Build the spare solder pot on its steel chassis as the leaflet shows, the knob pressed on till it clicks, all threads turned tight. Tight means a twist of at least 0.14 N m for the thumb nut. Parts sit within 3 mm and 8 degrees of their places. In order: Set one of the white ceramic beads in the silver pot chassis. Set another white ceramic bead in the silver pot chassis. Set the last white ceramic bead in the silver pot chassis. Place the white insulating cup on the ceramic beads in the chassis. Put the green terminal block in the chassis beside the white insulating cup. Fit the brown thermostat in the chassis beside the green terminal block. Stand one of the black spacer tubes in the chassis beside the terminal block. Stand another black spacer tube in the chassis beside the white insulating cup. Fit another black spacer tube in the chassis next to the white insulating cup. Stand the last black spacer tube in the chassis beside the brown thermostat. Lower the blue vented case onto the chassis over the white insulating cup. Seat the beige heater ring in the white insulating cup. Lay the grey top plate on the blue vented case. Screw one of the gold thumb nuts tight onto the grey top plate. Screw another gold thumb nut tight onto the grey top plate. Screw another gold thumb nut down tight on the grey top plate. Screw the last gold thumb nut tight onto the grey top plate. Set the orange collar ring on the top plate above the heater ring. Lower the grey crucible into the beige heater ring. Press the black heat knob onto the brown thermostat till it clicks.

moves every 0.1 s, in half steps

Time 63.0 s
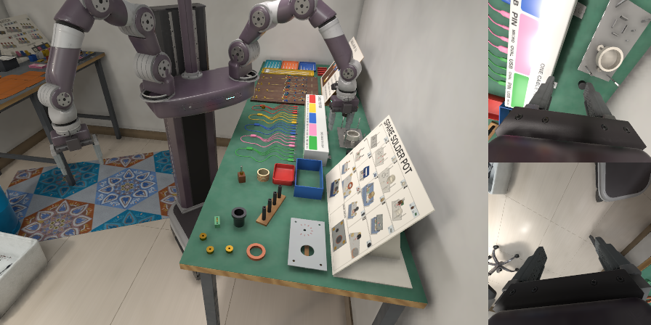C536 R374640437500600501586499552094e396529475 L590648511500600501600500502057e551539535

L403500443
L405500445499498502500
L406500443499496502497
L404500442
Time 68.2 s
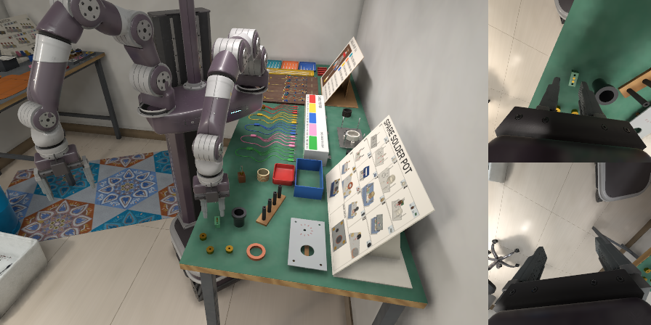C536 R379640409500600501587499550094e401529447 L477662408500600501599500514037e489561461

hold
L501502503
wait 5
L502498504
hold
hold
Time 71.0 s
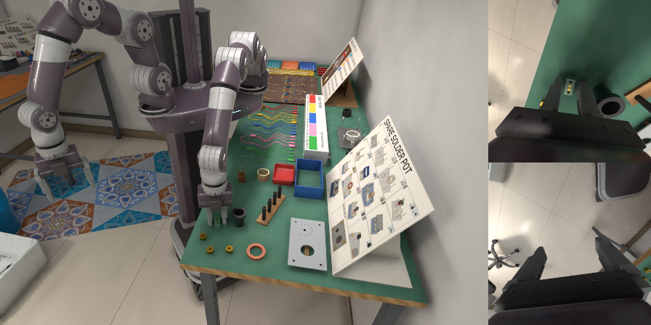C536 R379640409500600501587499550094e401529447 L479670409500600501599500511032e490567460

L501498503500500500497
hold
L501498503500500500497
hold
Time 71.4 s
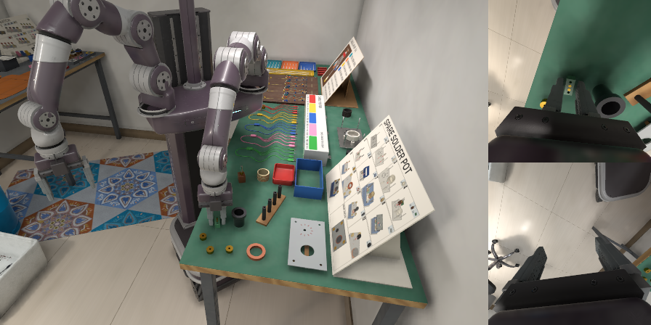C536 R379640409500600501587499550094e401529447 L479670409500600501599500511026e490567460

L501498503500500500497
hold
L501498503500500500497
hold
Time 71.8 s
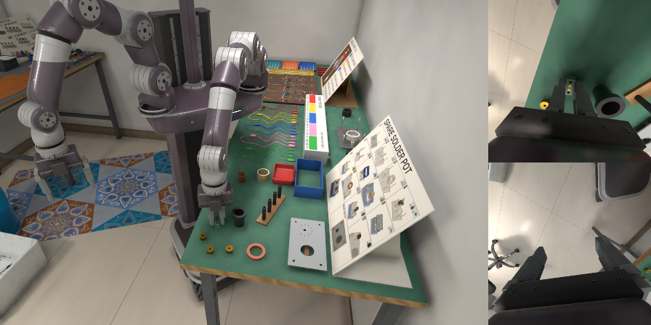C536 R379640409500600501587499550094e401529447 L479670409500600501599500511020e490567460

L501498503500500500497
hold
L500498500499500502497
hold
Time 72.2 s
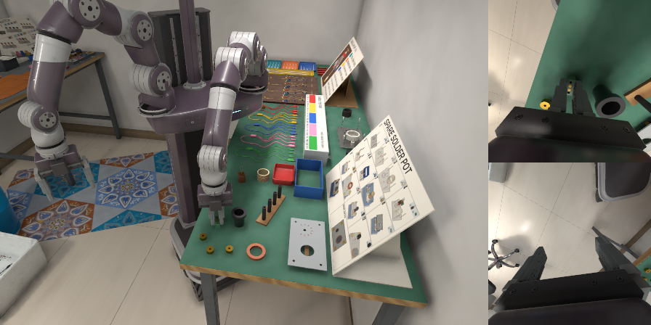C536 R379640409500600501587499550094e401529447 L479670409500600501599500510016e490567460

L501498503498500499497
hold
L501498503500500500500
hold
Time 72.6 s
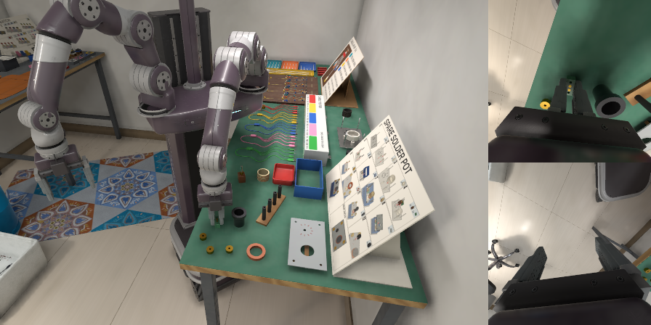C536 R379640409500600501587499550094e401529447 L479670409500600501599500511016e490567460

L501500503
L501500503
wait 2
L501480503
L501456503
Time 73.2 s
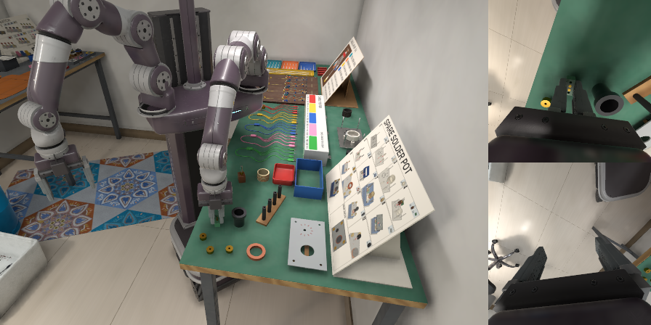C536 R379641409500600501587499550094e401529447 L479668409500600500599500510016e490565460

L501428503
L504410505
L515406514
L530418531
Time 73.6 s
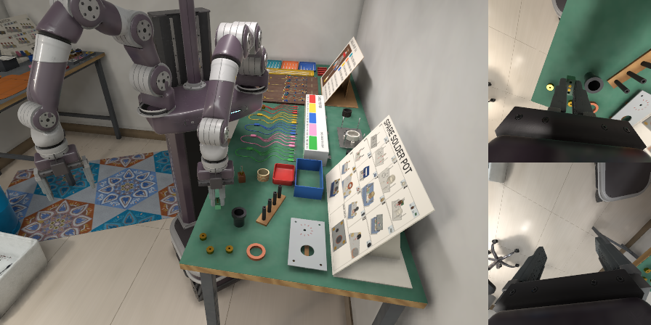C536 R379640409500600501587499550094e401529447 L481650411500600500599500510016e492552465

L553450550503504499500
L571480567
L579496574500504500500
L579498576500504500500
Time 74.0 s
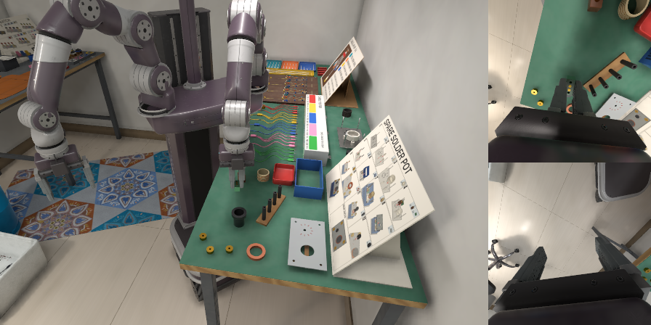C536 R379640409500600501587499550094e401529447 L496645424499600499600501507016e500540473

L579498576501504498500
L581500575501504498500
L579500574501504498500
L581500575501504498500
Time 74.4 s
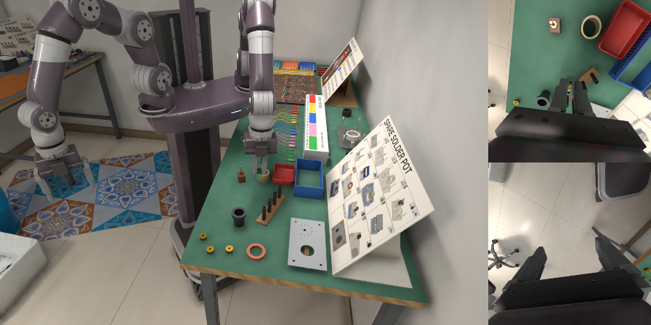C536 R379640409500600501587499550094e401529447 L512645440499600499600501504016e509532481

L581500575501504498500
L579500576501504498500
L579500576502506497500
L581500575
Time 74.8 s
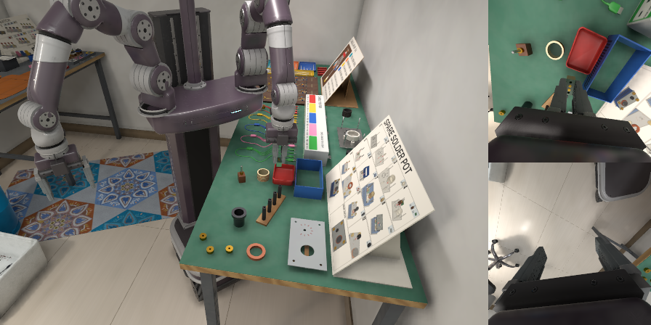C536 R379640409500600501587499550094e401529447 L530646455499600499600501501016e518528489

L581500575501504498500
L579500576503504499500
L581500575501504498500
L581500575501504498500
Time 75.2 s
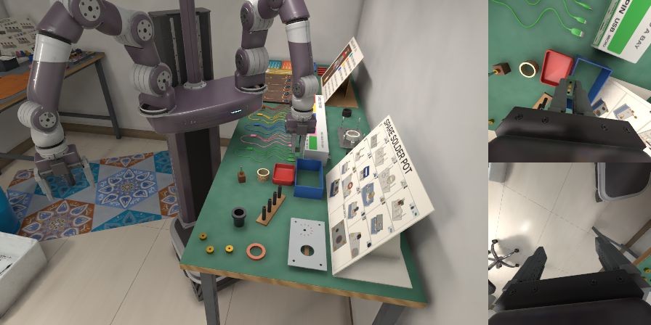C536 R379640409500600501587499550094e401529447 L546646470499600499600501498016e528526497

L581500577502504497500
L582500576502504497500
L581500575502504497500
L579500576502504497500
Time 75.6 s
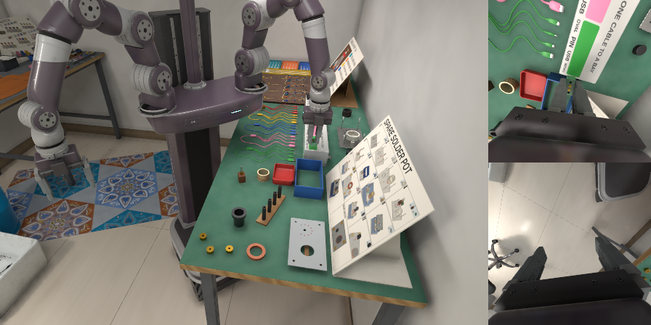C536 R379640409500600501587499550094e401529447 L563646486499600499600501494016e538526506

L579500576501504498500
L579500576503504499500
L579500576504504498500
L581498575502504497500
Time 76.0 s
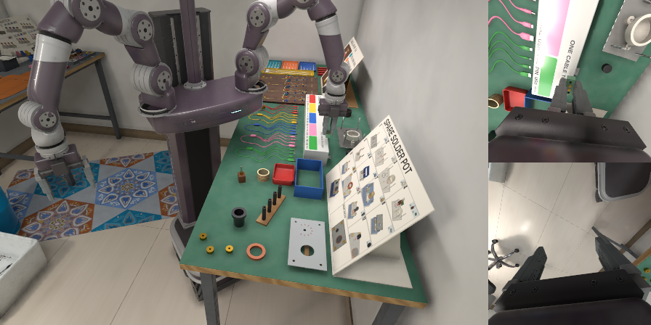C536 R379640409500600501587499550094e401529447 L580646502499600499600501491016e547528515

L581498575501504498500
L579500576501504498500
L579500576503504499500
L581500575503504499500
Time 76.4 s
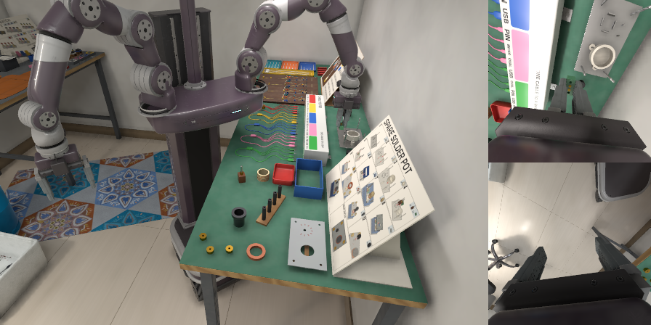C536 R379640409500600501587499550094e401529447 L598646517499600499599501488016e556532523

L579500576501504498500
L579500576502504497500
L579498576502506497500
L575502571
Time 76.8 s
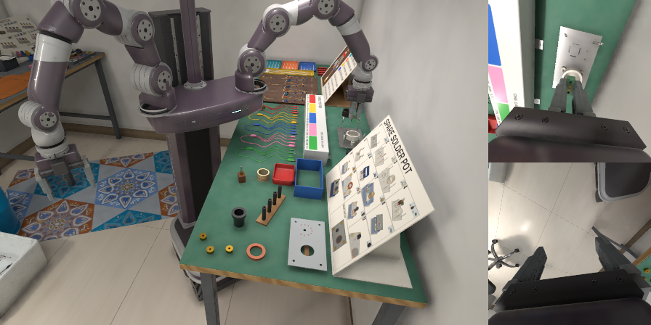C536 R379640409500600501587499550094e401529447 L615646533499600499599501484016e565538532

L563520561501504498500
L548540547
L530556528
L512566510
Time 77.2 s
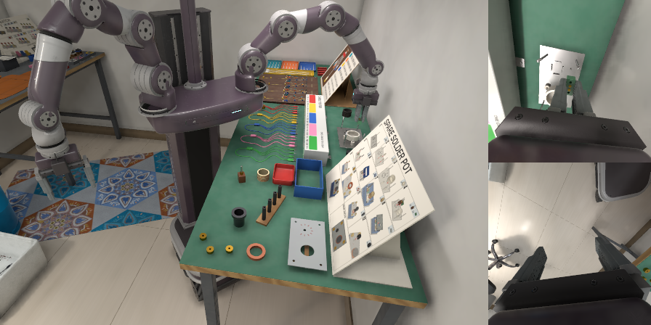C536 R379640409500600501587499550094e401529447 L623656541499600499599501483016e573549538

L501558503
L497542501
L497520501
L500504500
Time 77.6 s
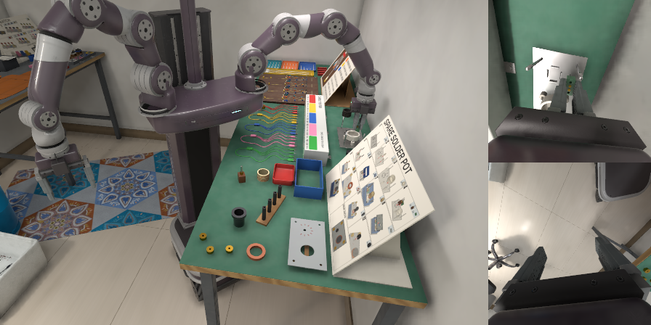C536 R379640409500600501587499550094e401529447 L623663541500600499599500483016e576555538

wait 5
L498500499
hold
L497498501
hold
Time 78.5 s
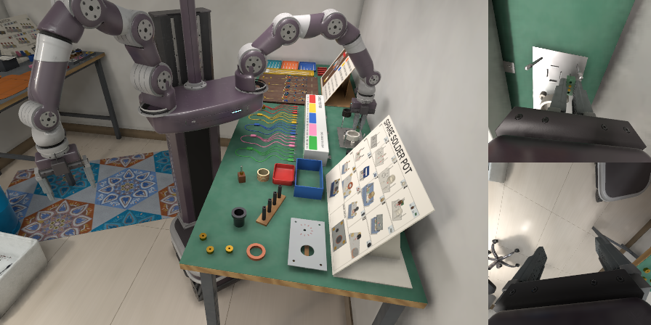C536 R379640409500600501587499550094e401529447 L623664540500600499599500483016e576555538

hold
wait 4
L500502500500502500500
L500504500
L500506500
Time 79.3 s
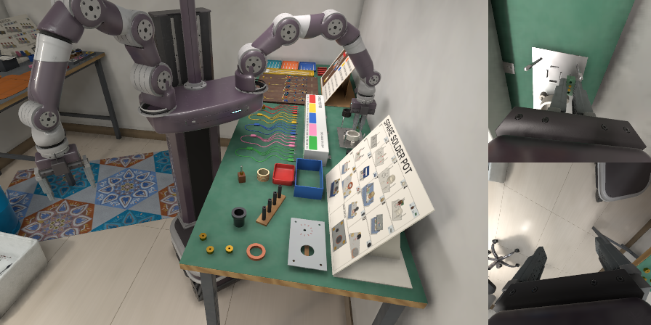C536 R379640409500600501587499550094e401529447 L623664540500600499598500482016e576556538

L499508502
L499508502
L499508502
L498504499
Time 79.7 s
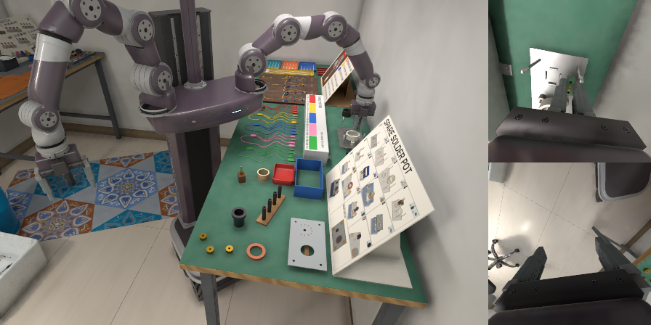C536 R379640409500600501587499550094e401529447 L623666541500600499598500482016e577557538

hold
hold
L498506499
L498512499
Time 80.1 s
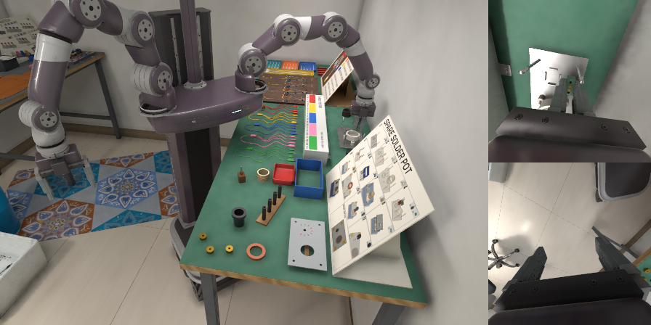C536 R379640409500600501587499550094e401529447 L623667540500600500598500482016e577558538

hold
L500502500500500500510
L498500499500500500508
hold
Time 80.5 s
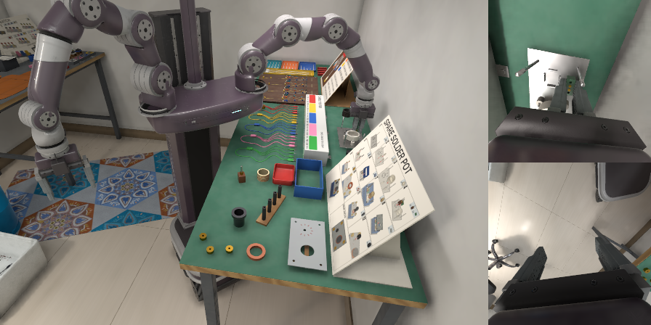C536 R379640409500600501587499550094e401529447 L623668540500600500598500482016e577559538

hold
hold
hold
L499498502
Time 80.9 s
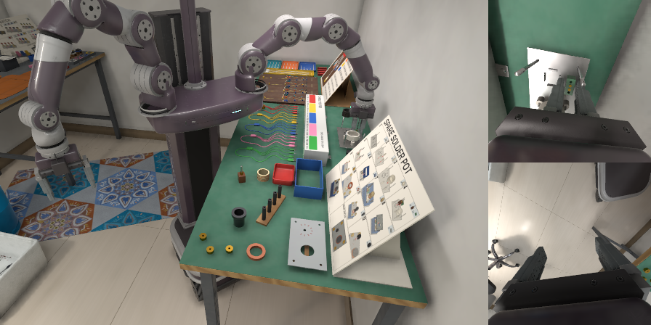C536 R379640409500600501587499550094e401529447 L623669540500600500598500482024e577559538

hold
hold
hold
L500476500
L500452500
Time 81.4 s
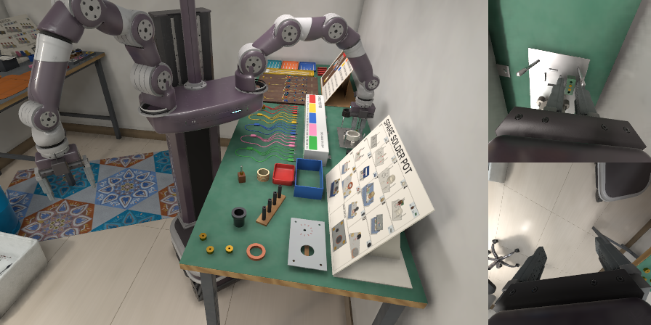C536 R379640409500600501587499550094e401529447 L624667540500600500598500482024e577558538

L496428500
L492414495
L470424472499498502500
L445450449499494502503
